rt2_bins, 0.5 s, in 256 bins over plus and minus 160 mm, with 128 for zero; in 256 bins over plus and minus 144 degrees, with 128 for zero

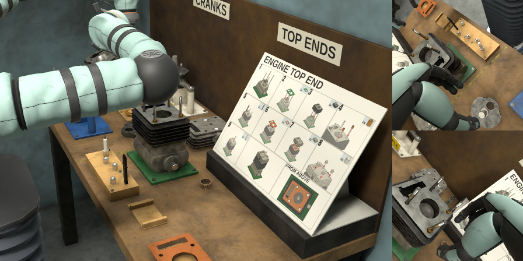R 489 56 1028, 0 0 -100, 99 15 0, 27, tips 13 12 104, 13 67 105, 5 37 62. L 517 305 1032, -2 44 -90, 2 90 44, 48, tips 13 -9 105, 20 -70 105, 5 -70 105. Base. Camera 71 -991 1477, 42 79 -44, 89 -46 2

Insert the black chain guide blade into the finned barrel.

0 110 120 110 128 128 126 207 128 133 128 128 122 128 128 128 128 128 128 128 128 128 128 103 128 128 128 128 128 128 128 128 128 128 128 128
